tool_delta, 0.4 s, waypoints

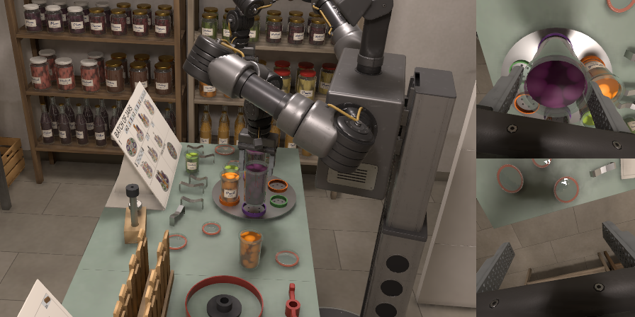R 26 694 1787, 0 100 0, -100 0 9, 110. L 88 825 1378, 0 100 0, -96 0 29, 77. Base. Camera 993, 2 50 87, 100 -4 0

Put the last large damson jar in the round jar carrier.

R501500499500500500500 L497498508500500500490 B500500500
